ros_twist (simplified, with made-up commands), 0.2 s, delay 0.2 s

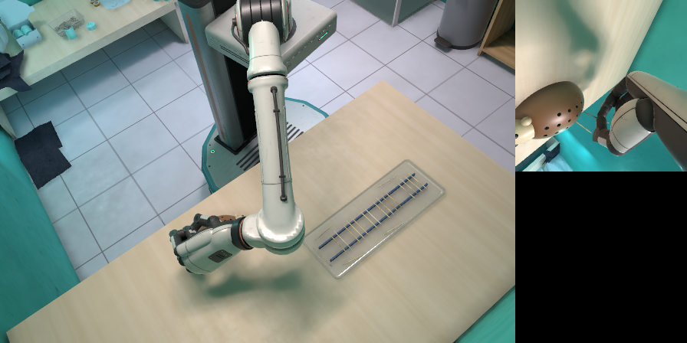R 339 -595 80, -92 11 -38, 2 -95 -32, 0, tips 24 59 154, 27 75 157, 10 64 89, -14 61 79, -31 60 72. Base. Camera 821 -728 954, -44 34 -83, 73 68 -11

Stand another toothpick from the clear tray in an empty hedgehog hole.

twist: {linear: {x: 0.004, y: 0.006, z: -0.008}, angular: {x: 0.00, y: 0.00, z: 0.00}}
gripper: {position: 0.001}
thumb: {thumb_x: 0.000, thumb_y: 0.000, thumb_z: 0.000}
index: {index_x: 0.000, index_y: 0.000, index_z: 0.000}
middle: {middle_x: 0.000, middle_y: 0.000, middle_z: 0.000}
ring: {ring_x: 0.000, ring_y: 0.000, ring_z: 0.000}
little: {little_x: 0.000, little_y: 0.000, little_z: 0.000}
cmd_vel: {linear: {x: 0.000, y: 0.000}, angular: {z: 0.00}}
